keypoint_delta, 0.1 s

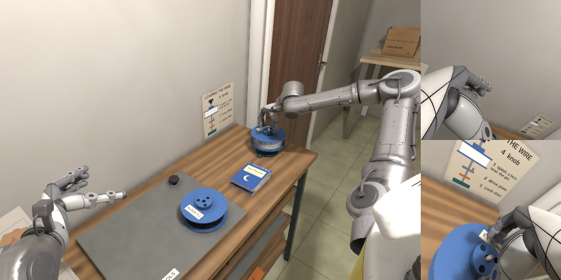R 241 613 1042, 1 100 0, -48 0 88, 69, tips 12 9 134, 26 93 136, 6 95 136, -11 43 71. L -247 365 418, 52 26 81, 84 0 -54, 104, tips 9 10 133, 25 -112 135, 7 -113 135, -11 -113 131. Base. Camera 1599, -2 54 84, 100 4 0

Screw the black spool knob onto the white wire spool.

R486479485497503517498495507t500500500i500500500m500499500r500500500 L500500499500500501500500501 B500500500
